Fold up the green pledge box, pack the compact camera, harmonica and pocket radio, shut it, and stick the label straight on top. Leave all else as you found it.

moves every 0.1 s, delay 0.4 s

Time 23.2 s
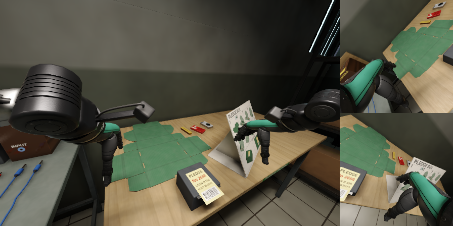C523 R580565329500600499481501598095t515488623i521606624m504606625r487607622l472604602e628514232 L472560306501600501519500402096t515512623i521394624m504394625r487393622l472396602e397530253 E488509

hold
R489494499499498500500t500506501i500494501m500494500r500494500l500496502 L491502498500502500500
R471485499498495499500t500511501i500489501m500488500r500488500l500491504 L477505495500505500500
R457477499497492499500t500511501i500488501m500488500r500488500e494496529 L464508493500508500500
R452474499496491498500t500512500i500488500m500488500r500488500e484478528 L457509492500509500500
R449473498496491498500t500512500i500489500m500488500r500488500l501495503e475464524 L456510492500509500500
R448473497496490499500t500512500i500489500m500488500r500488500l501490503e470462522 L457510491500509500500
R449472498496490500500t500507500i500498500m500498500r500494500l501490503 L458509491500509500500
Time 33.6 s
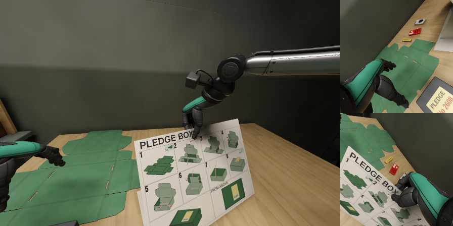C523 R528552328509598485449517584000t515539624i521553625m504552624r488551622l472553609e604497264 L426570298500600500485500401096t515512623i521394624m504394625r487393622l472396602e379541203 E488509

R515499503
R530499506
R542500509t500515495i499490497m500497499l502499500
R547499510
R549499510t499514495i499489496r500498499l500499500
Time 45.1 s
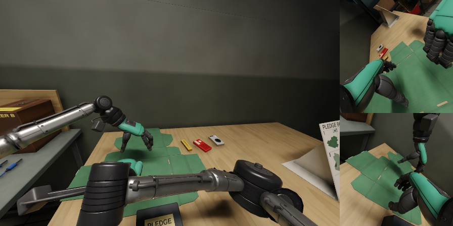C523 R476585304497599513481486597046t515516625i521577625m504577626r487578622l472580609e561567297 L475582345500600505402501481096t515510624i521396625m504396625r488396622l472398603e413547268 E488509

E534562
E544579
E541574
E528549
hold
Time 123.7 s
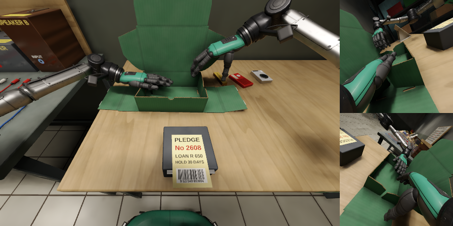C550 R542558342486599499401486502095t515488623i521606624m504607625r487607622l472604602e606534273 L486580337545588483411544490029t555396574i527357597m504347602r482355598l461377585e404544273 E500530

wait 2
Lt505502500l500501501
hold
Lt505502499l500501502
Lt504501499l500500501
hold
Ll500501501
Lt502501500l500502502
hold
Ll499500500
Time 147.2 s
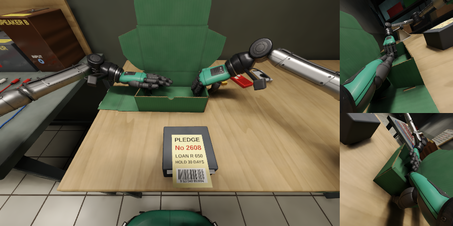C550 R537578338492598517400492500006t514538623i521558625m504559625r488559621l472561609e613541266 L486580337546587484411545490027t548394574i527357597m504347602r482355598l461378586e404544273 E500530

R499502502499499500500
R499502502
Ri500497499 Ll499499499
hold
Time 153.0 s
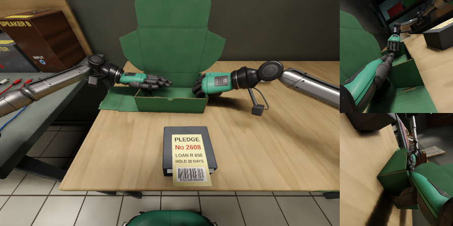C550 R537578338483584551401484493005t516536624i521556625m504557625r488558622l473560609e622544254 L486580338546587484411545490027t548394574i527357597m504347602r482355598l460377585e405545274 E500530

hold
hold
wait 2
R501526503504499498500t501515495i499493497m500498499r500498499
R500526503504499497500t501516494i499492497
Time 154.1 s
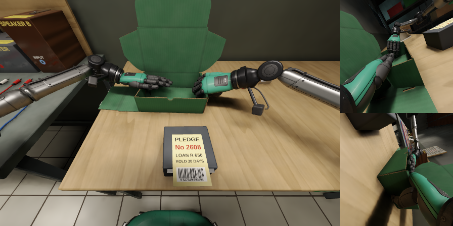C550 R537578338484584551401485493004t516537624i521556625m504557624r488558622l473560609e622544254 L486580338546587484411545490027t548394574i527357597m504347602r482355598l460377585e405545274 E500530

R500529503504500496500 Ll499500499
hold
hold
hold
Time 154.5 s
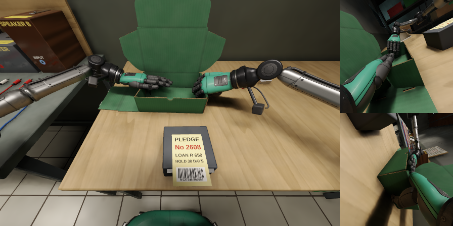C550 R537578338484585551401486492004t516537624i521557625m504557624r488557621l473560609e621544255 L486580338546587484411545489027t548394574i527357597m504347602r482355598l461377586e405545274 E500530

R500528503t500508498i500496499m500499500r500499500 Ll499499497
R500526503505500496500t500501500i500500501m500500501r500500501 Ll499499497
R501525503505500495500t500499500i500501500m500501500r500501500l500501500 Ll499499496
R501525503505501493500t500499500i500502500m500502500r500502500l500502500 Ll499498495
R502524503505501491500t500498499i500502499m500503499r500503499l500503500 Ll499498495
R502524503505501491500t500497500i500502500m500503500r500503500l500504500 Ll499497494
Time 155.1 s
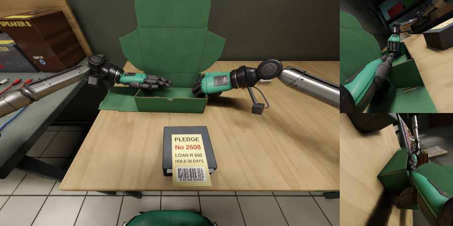C550 R537578338485585551401487492005t516537624i521557625m504558625r488558621l473560609e621544255 L486580338546587484411545489027t548394574i527357597m504347602r482355598l461379587e404545274 E500530

R502524503505501490500t500491500i500509499m500509500r500509500l500509500 Ll499499498
R503524502505501489500t499489501i500513499m500510500r500511500l500510500 Ll500500501
R503524502505501489500t499490501i500512499m500508500l499509500
R503525503505501489500i500505500 Ll500501503
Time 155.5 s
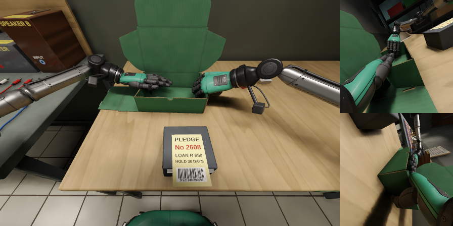C550 R537577338488584552401491492009t516535624i521560626m504560625r488560622l473561609e621543255 L486580338546587484411545489027t548394574i527357597m504347602r482355598l460377583e404545274 E500530

R504526503505501489500i500499500 L499521499
R504527503505502489500i500497501 Ll500502503
R504527503504502490500 Ll501503503
R503526503
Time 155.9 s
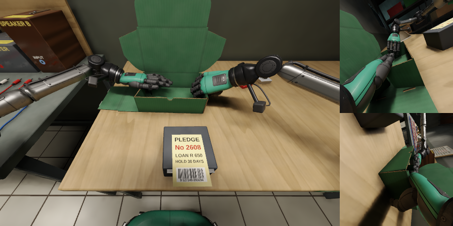C550 R538577338495584554400500492031t515525624i521573625m504570625r488571622l473572609e621542256 L486580338546587484411545489027t548394574i527357597m504347602r482355598l459375581e404545274 E500530

L500522499l500501501
Ll499498498
L499522499
Ri500499499 Ll500499499
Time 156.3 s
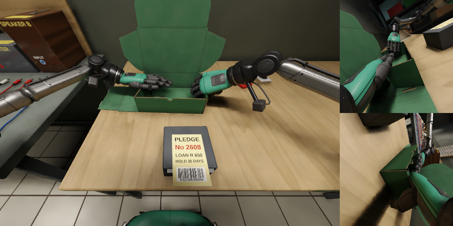C550 R540577338502583555401507493034t515522625i521572626m504571625r488572622l472574609e620541258 L486581338546587484411545490027t548394574i527357597m504347602r482355598l460377584e405545274 E500530

Ll500500501
hold
Ll500502503
Ll501504505
R503527504
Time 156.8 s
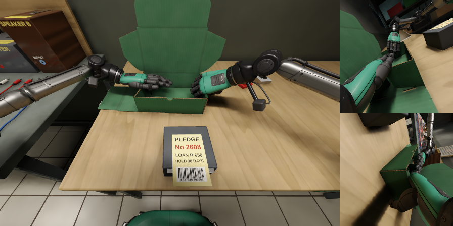C550 R539577338503583556401508493034t515522625i521572625m504571625r488572622l472574609e620541258 L486581338546587484411545490027t548394574i527357597m504347602r482355598l460375582e404545274 E500530

R503529504 Ll500503504
Ll500502502
R503530504
R503531505 Ll500501501
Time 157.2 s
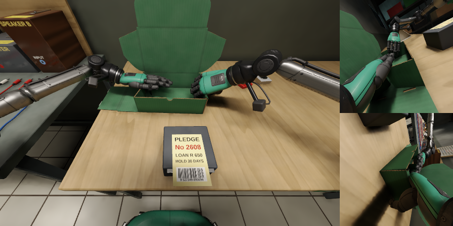C550 R539577338503583556401508493034t515522625i521572625m504571625r488572622l472574609e620541258 L486580338546587484411545490027t548394574i527357597m504347602r482355598l460377585e404545274 E500530

Ri499499501 Ll499500500
R503531505504501494500
Ri500500501 Ll500500499
Ri501500500 Ll500499499
hold
Ri500500499
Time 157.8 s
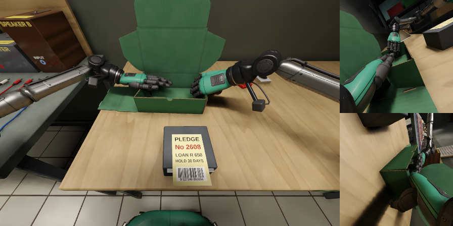C550 R539577338502583555401507493034t515522625i521571625m504571625r488572622l472574609e620542258 L486581338546587484411545490027t548394574i527357597m504347602r482355598l460379587e404545274 E500530

hold
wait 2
R503529505504501495500t500506500i500496500m500496500r500495500l500495500
R502526504503501497500
R502523504503501500500t500506500i500496500m500496500r500495500l500495500
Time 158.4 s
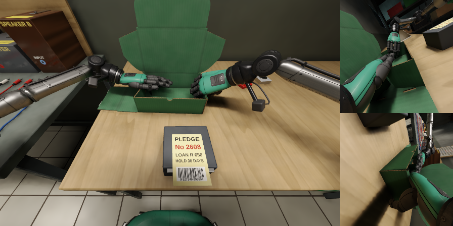C550 R539577338502583555401507492034t515522625i521572625m504571625r488572622l472574609e620542258 L486581338546587484411545490027t548394574i527357597m504347602r482355598l460377585e404545274 E500530

R501521504503501501500t500505500i500501500m500496500r500495500l500495500
R500520504502501502500t500505500i500502500m500496500r500495500l500495500
R500519504502501503500t500505500m500495500r500495500l500494500
R500519504502501503500t500505500m500495500r500495500l500494500
R500519503501501503500t500505500m499500500r499500500l500494500
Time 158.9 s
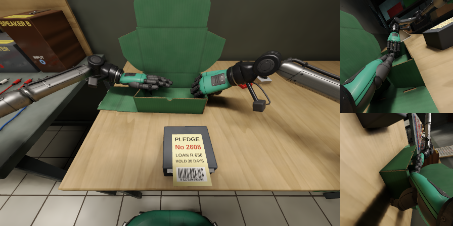C550 R539577338499584555400504492025t515528625i521569625m504568625r488567622l472569609e621542257 L486580338546587485411545490027t549394574i527357597m504347602r482355598l460377585e404545274 E500530

R500519503500501503500t500505500m500501500r500501500l500494500
R500519504501501502500t500505500m500502500l500499500
R501519504501501500500t500505500 Ll500501500
Rt500504498i500498499m500498499r500499500l501504499
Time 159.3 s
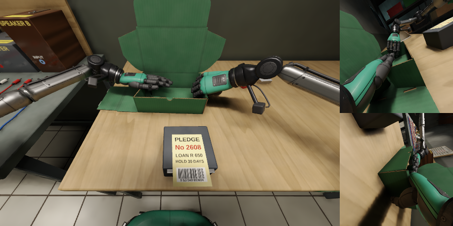C550 R537577337492583555400496492018t515534625i521571625m504563625r488562622l472562609e621543255 L486580338546587485411545490027t549394574i527357597m504347602r482355598l460377585e404545273 E500530

Rt501510496i500494499m500496499r500498499
Rt502516493i500492498m500495498r500497499 Ll500501501
Rt502517494i500493499
R500520503m500497499
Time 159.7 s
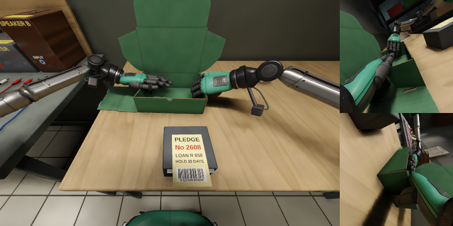C550 R537577337488583554401490493014t515538625i521571625m504564625r488562622l472560610e622544254 L486580338546587485411545490027t549394574i527357597m504347602r482355598l460377585e404545273 E500530

R500521503 L499513499496500499500
R500522503t502516494 L499496499499500500500e496505496
L494480498503500500500e490499493
L485465498507500500500t503501500l500499500e484489488
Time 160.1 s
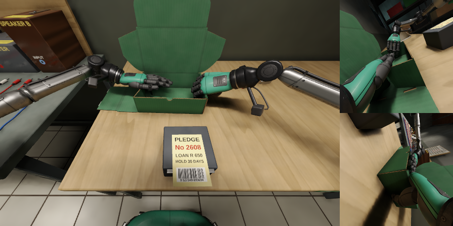C550 R537577337489584554401490494007t515540624i521563624m504561624r487561621l473563609e622544254 L486581338546587485411545490027t549394574i527357597m504347602r482355598l460378585e404545274 E500530

L475466497508500501500t503500500e482485485
L468477496507501501500l500499499e481489482
L467486496506501501500t503501500e483494482
R500522503 L470491497506500501500e485495483
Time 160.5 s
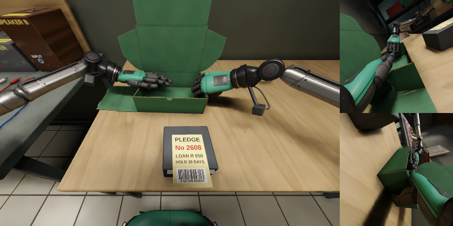C550 R537576336489584554401490494006t515540624i521562624m504560624r487561621l473563609e622543253 L485576336545588487411544491028t550395574i527357597m504347602r482355598l460379586e402544271 E500530

L480494499504500501500
L491500501
L498503502
hold
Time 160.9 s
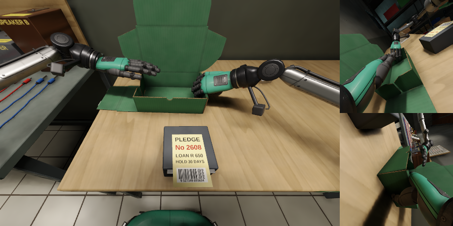C550 R537577337489584554401490494006t515540624i521562624m504560624r487561621l473563609e622543253 L472564334543590498410543497028t554395574i527357597m504347602r482355598l460377585e394539264 E500530

L500503503
Lt503502501i499502501
Lt519519512i498509510m500506506r500502502l500500501
Lt521548530i496522519m500520515r502511510l502503504
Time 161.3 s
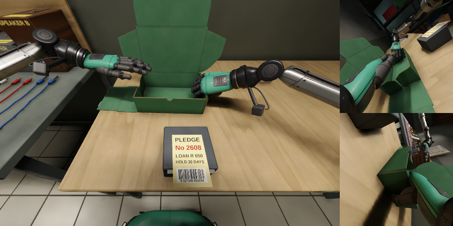C550 R537577337488584554401490494006t515540624i521562624m504560624r487561621l473563609e622544253 L467562333543590501410543499029t555396574i527357597m504347602r482355598l460377585e391538261 E500530

Lt500576544i495531523m500533519r503522517l505506507
Lt456589539i496523515m500534515r504525517l508512512
Lt442570520i498517508m500524508r503526514l509513512
Lt459541504m500514503r502516507l506510508
Lt483518497r501510504
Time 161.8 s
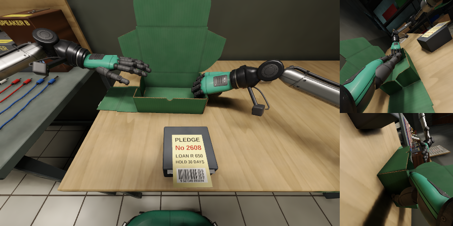C550 R537577337489584554401490494006t515540624i521562624m504560624r487561621l473563609e622544254 L467562333543590501410543499039t573415587i525366607m504355609r483359601l461378586e391539261 E500530

Lt491507498l502503503
hold
hold
L486498501t499494501i500510501m500507500r500505500l500505503
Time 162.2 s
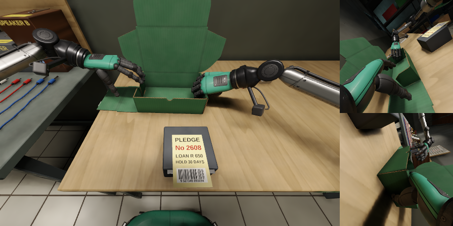C550 R537577337488584554401490494006t515540624i521562624m504560624r487561621l473563609e622544254 L467562333543590501410543499096t524506625i521394624m504391625r487390621l470392600e391539261 E500530

L472493499t500489501i500516501m500512500r500511500l500507504
L463490498499501501500t500488501i500515501m500513500r500511500l500510505
L463490497t500487500i500506500m500513500r500511500l501510504
L462492497499502501500t500495500i500502500m500501500r500510500l501508503
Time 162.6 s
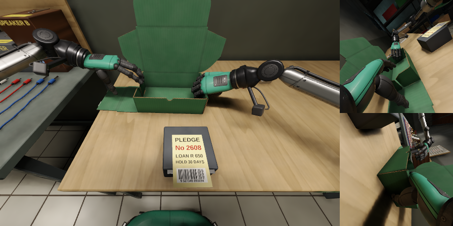C550 R537577337488584554401490494006t515540624i521562624m504560624r487561621l473563609e622544254 L467562333543590501410543498096t515512623i521394624m504393625r487394622l472396603e391539261 E500530

L462498497t500487500i500509500m500503500l500505501e494495492
L469513499499501502500t500497500i500503500m500503500r500500499e495497492
L478527500499501502500t500498500i500501500m500505500r500502500
L488537501i500498500m500504500
